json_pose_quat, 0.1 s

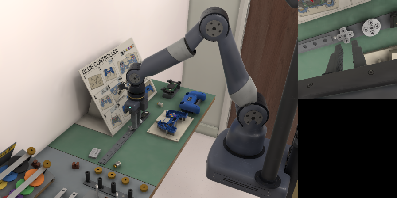R 478 134 42, -1 0 -100, 0 -100 0, 20. Base. Camera -60 1180 858, 36 -78 -51, -90 -44 4
{"arm": {"position": [0.478, 0.134, 0.042], "rotation": [0.000, 1.000, -0.002, -0.005], "gripper": 0.020}, "base": [0.000, 0.000, 0.000]}

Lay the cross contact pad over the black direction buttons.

{"arm": {"position": [0.476, 0.132, 0.026]}}
